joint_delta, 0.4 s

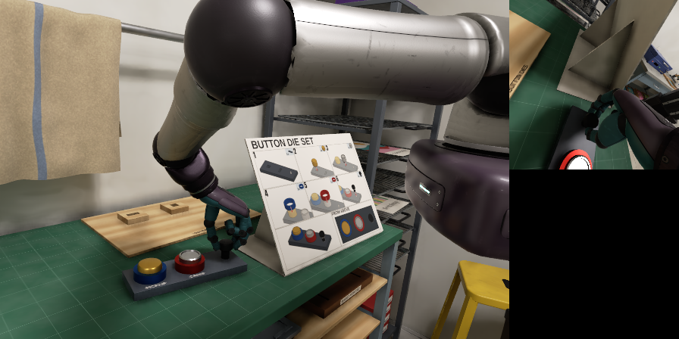R joints -34 92 -66 87 52 70 103, 457 -143 54, 0 1 -100, -79 -62 0, 25, tips 14 28 124, 24 68 125, 6 67 125, -10 40 65, -21 39 58. Torso joints 865. Base. Camera 267 502 369, 21 -95 -22, -97 -23 7

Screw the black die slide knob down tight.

R667493511370591751901484t500504499i500498499m499498499r500501498l500500499 T498 B500500500
